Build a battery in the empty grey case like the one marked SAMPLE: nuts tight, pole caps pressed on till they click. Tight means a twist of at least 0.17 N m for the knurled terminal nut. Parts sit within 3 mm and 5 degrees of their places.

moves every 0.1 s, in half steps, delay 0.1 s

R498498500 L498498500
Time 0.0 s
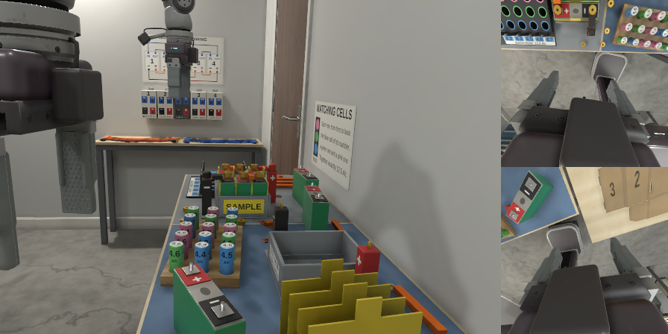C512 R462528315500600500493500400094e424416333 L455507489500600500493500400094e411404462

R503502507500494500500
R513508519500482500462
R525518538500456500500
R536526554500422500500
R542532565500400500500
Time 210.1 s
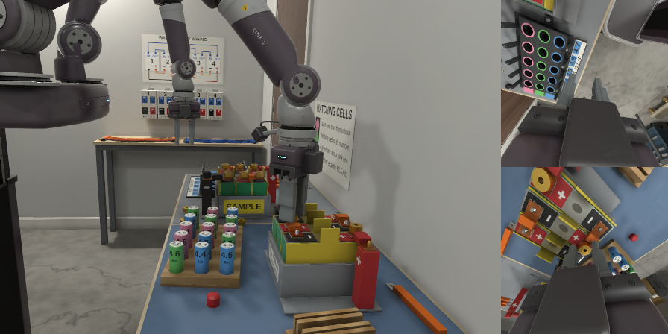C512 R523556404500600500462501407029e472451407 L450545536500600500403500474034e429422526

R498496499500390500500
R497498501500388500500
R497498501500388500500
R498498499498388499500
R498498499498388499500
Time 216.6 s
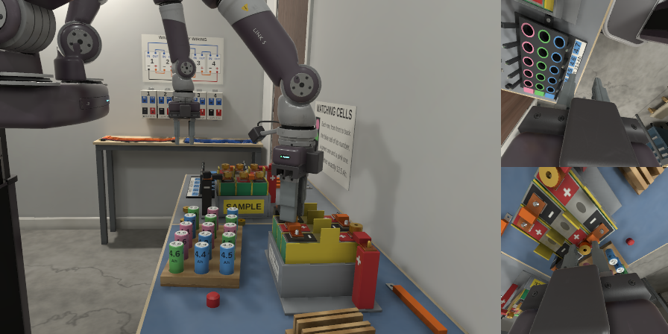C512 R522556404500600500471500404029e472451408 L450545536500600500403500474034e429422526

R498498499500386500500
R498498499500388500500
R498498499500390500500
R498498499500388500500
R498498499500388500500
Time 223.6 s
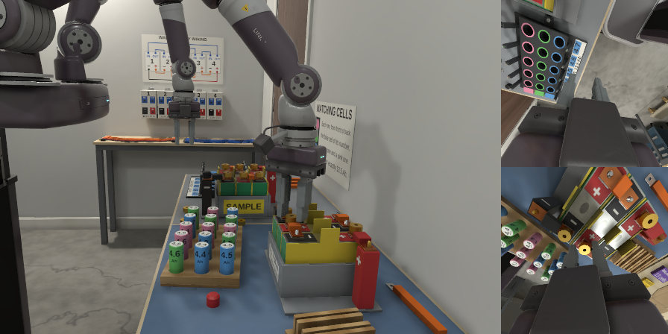C512 R523556404500600500593500463029e472452407 L450545536500600500403500474034e429422526

R497498501501388498500
R498498499501388498500
R498498499500388500500
R498498499500388500500
R497500501501396498472
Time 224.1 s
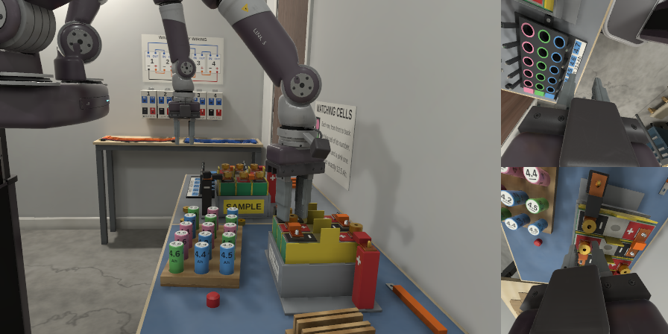C512 R522556404500600500578500563029e472452407 L450545536500600500403500474034e429422526

R497500501501436498500
R498498499500478500500
hold
R498498499498508499500
R498498499498548499500
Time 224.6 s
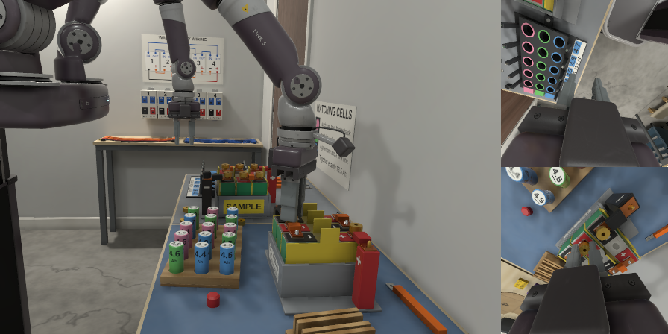C512 R522556404500600500548500588020e472452407 L450545536500600500403500474034e429422526

R498498499500590500500
R498498499500608500500
R498498499500612500500
R498498499500612500500
R498498499500612500500
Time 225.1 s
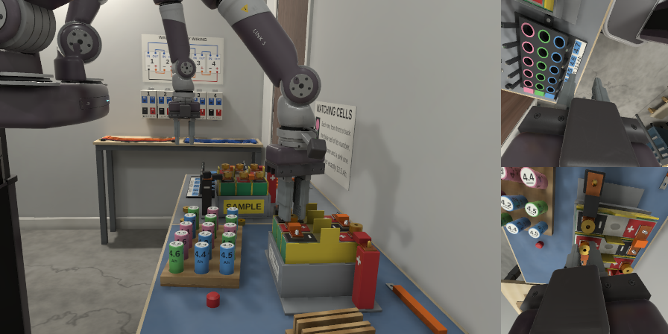C512 R522556404500600500598500521020e472451407 L450545536500600500403500474034e429422526

R498498499500614500500
R498498499500612500500
R498498499500612500500
R497498501500614500500
R497498501500612500500
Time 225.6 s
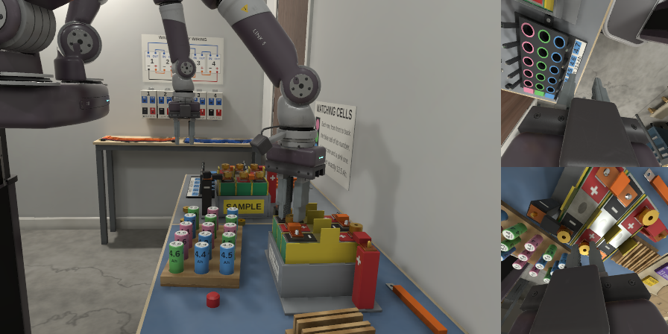C512 R522556404500600500566500425020e472451408 L450545536500600500403500474034e428422526

R498498499500612500500
R498498499500610500500
R497498501500612500500
R497498501500614500500
R497498501500612500500
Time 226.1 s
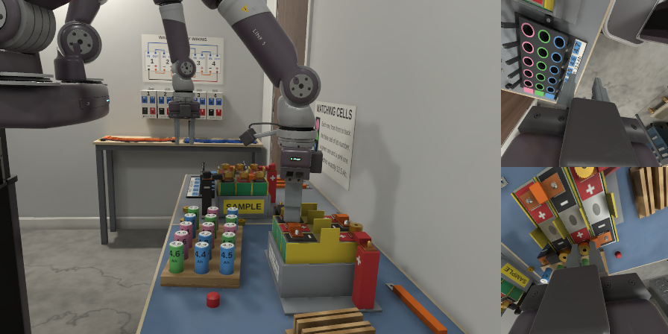C512 R522556404500600500467500406020e472451408 L450545536500600500403500474034e429422526

R498498499500612500500
R497498501500612500500
R497498501500612500500
R497498501500610500500
R498498499500614500500
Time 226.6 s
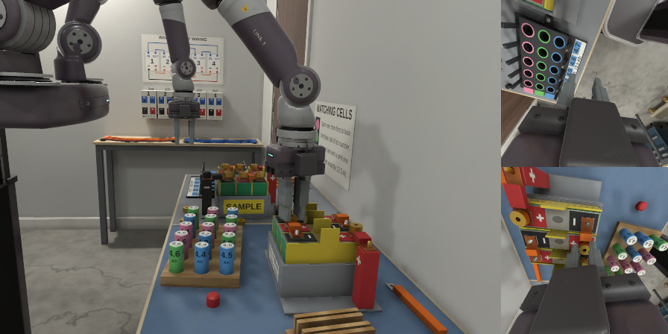C512 R522556404500600500402500483020e472452408 L450545536500600500403500474034e429422526

R498498499500612500500
R497498501500612500500
R497498501500612500500
R497498501500612500500
R497498501500604500500
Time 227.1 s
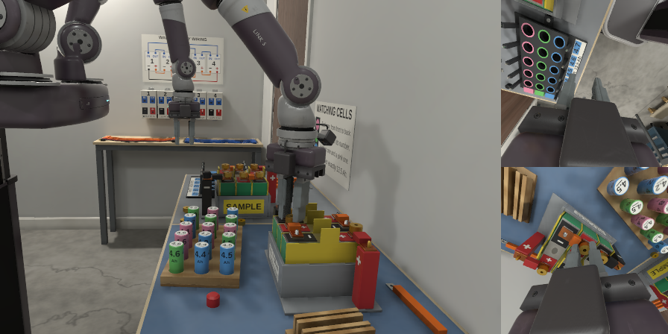C512 R522556404500600500437500577020e472452408 L450545536500600500403500474034e429422526

R497498501500564500500
R498498499500524500500
hold
hold
R499498502500500500510
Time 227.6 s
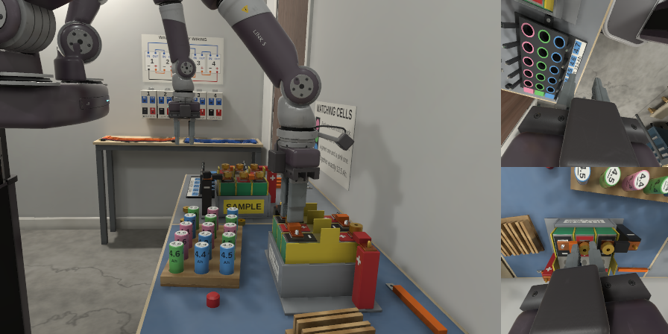C512 R522556404500600500472500596020e472452408 L450545536500600500403500474034e429422526

R499498502500500500509
R498498499
hold
R498498499500492500500
R497498501500452500500
